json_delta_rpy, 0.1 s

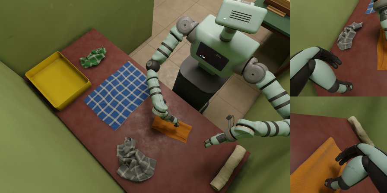R 469 65 73, 0 0 -100, -29 96 0, 45, tips 12 11 104, 18 69 106, 3 68 106. L 462 296 252, 0 -1 -100, -93 38 0, 46, tips 13 -10 105, 18 -69 105, 3 -68 105. Base. Camera 817 133 1178, -30 -27 -91, -68 73 1

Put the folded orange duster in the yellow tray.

{"right": {"position": {"x": 0.3, "y": 2.3, "z": -2.6}}}
